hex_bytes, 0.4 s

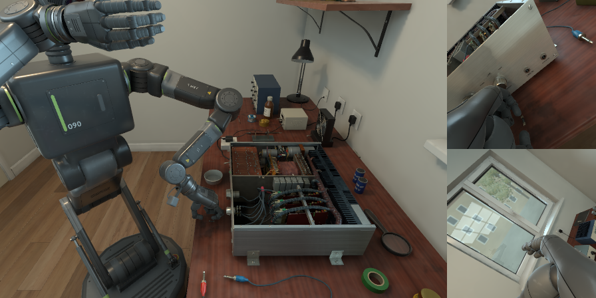R -138 20 504, 88 -9 46, 47 2 -88, 96, tips 15 -12 123, 21 106 124, 4 106 125, -13 107 122, -28 104 102. L -61 666 589, 0 100 0, -100 0 3, 15, tips 17 -26 106, 17 -68 108, 6 -43 74, -10 -40 66, -21 -39 60. Camera 684, 0 54 84, 100 1 0

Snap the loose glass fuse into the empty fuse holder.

8008008008008008000008008008008008008008008008008008008008008008007CB78E8A87FD81C7CAD7A800800800800800800800800800800800800800800800
